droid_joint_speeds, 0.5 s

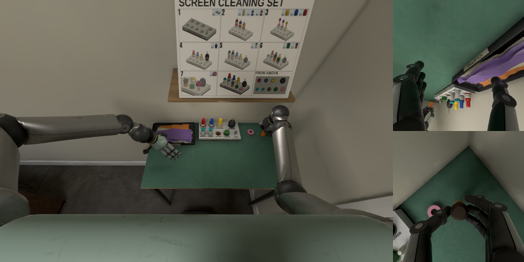R joints 20 13 8 78 -3 -81 118, 637 -434 86, 28 -21 -94, -58 -81 0, 26, tips 0 -21 144, 23 20 146, 0 23 147, -23 20 146. L joints 76 49 -112 104 -32 -11 -13, 518 149 93, 23 -39 -89, 85 52 -1, 126, tips 0 75 145, 23 -74 147, 0 -74 147, -23 -74 147. Torso joints 868. Base. Head 0 54. Camera 129 0 784, 58 0 -81, 0 -100 0

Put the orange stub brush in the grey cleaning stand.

[-0.19, 0.06, -0.51, 0.41, 0.37, -0.23, 0.38, 0.81, 0.000, -0.005, 0.003, 0.000, 0.000, 0.000, 0.000, 0.000, 0.000, 0.000, 0.000, 0.000, 0.00, 0.00, 0.00, -0.01, 0.00, 0.00, 0.00, 0.00, 0.000, 0.000, 0.000, 0.000, 0.000, 0.000, 0.000, 0.000, 0.000, 0.000, 0.000, 0.000, 0.000, 0.000, 0.000, 0.000, 0.00, 0.00]
